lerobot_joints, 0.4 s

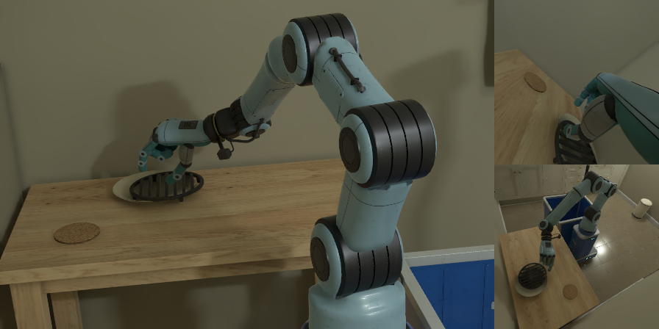R joints 76 -25 84 67 90 52 -134, 586 -552 101, 46 -31 -83, 86 -8 50, 29, tips 18 22 148, 18 86 149, 8 51 88, -12 48 78, -26 47 71. Camera 501 1192 761, -6 -93 -35, -99 9 -6
{"j1.pos": 75.9, "j2.pos": -25.4, "j3.pos": 83.8, "j4.pos": 67.1, "j5.pos": 90.0, "j6.pos": 51.5, "j7.pos": -133.8, "grip.pos": 26, "thumb_x.pos": 18.1, "thumb_y.pos": 21.6, "thumb_z.pos": 148.4, "index_x.pos": 18.1, "index_y.pos": 86.3, "index_z.pos": 149.3, "middle_x.pos": 7.7, "middle_y.pos": 51.4, "middle_z.pos": 88.0, "ring_x.pos": -12.0, "ring_y.pos": 48.2, "ring_z.pos": 78.2, "little_x.pos": -25.8, "little_y.pos": 46.6, "little_z.pos": 70.6}

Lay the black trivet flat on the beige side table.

{"j1.pos": 88.2, "j2.pos": -19.3, "j3.pos": 84.8, "j4.pos": 68.3, "j5.pos": 102.7, "j6.pos": 62.6, "j7.pos": -136.8, "grip.pos": 16, "thumb_x.pos": 18.0, "thumb_y.pos": 30.0, "thumb_z.pos": 146.9, "index_x.pos": 18.2, "index_y.pos": 75.4, "index_z.pos": 147.9, "middle_x.pos": 7.7, "middle_y.pos": 51.4, "middle_z.pos": 87.1, "ring_x.pos": -12.0, "ring_y.pos": 48.2, "ring_z.pos": 77.2, "little_x.pos": -25.1, "little_y.pos": 46.7, "little_z.pos": 69.6}
